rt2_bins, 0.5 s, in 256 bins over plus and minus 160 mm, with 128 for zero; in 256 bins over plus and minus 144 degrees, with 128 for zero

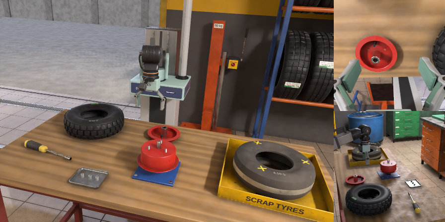R 638 148 169, 0 0 -100, 0 -100 0, 96. Base. Camera 1614 427 586, -90 -19 -39, -23 97 5

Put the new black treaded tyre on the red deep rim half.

0 103 34 125 128 128 128 0 128 128 128
